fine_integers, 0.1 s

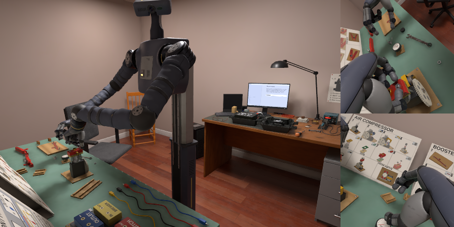R 498 -279 983, 29 51 -81, 83 29 47, 46, tips 15 16 124, 24 77 126, 7 77 126, -10 40 66, -21 39 60. L 471 -62 989, 0 1 -100, -20 98 1, 7, tips 18 -31 107, 18 -62 108, 7 -43 69, -10 -40 61, -21 -39 55. Base. Camera 637 978 1383, -54 -81 -23, -83 56 -2
49833,-27913,98345,-15886,-24954,-9521,4605,1522,1613,12449,2398,7720,12572,664,7715,12552,-974,3985,6606,-2125,3883,5962,47065,-6204,98913,3168,-31221,-114,656,1763,-3099,10680,1816,-6211,10763,665,-4300,6937,-982,-4010,6129,-2130,-3898,5547,0,0,0

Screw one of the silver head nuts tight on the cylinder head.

49850,-28018,98294,-15891,-24946,-9528,4630,1513,1623,12449,2400,7700,12570,663,7790,12543,-978,3976,6607,-2101,3884,5964,47186,-6121,98999,9743,-29906,-93,600,1758,-3168,10685,1818,-6233,10762,666,-4301,7279,-982,-4010,6329,-2129,-3898,5747,-1,0,-3
